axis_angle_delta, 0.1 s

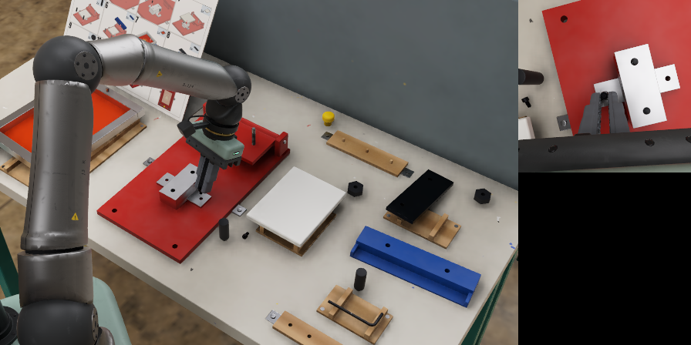R 376 323 54, -34 -14 -93, -38 92 0, 9. Base. Camera 77 -659 1121, 28 65 -71, 92 -39 0

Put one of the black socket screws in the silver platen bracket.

position: 0.0 0.1 -0.4; rotation: 0.02 0.07 -1.00 0.9; gripper: 0.8
base: 0.0 0.0 0.0
